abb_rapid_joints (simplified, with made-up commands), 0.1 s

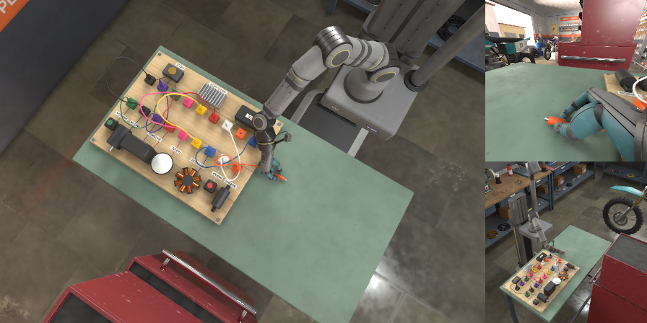R joints 48 46 18 99 67 45 -72, 521 -93 -4, 2 70 -72, 100 -4 0, 2, tips 14 28 104, 14 47 105, 6 37 56. Torso joints 530. Base. Camera 787 -82 1159, -20 -12 -97, -53 85 0
MoveAbsJ [48.1,45.7,18.1,99.3,66.8,44.9,-72.4], v10, fine, tool0;
g_MoveTo 1.7;
Set_thumb [13.8,27.6,104.0];
Set_index [13.5,46.7,105.1];
Set_middle [5.6,37.1,55.9];
Set_torso [530.3];
Set_base [0.0,0.0,0.0];

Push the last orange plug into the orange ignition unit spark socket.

MoveAbsJ [47.6,41.7,17.7,100.0,65.2,46.3,-69.1], v200, fine, tool0;
g_MoveTo 0.0;
Set_thumb [14.4,44.3,98.2];
Set_index [16.5,30.7,98.1];
Set_middle [5.6,37.0,55.0];
Set_base [0.0,0.1,0.0];
